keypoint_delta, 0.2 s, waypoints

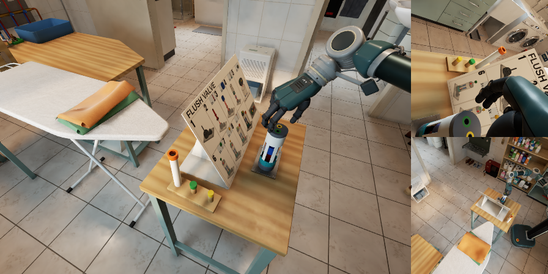R 215 366 423, -4 99 13, -94 1 -35, 66, tips 15 6 124, 24 87 125, 7 87 125, -10 41 65, -22 39 59. Base. Head -3 45. Camera 576, 0 71 71, 100 0 0

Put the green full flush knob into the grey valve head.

R497481465493500505502500504t500500500i500500500m500500500r500500501l500500500 B500500500 E501500
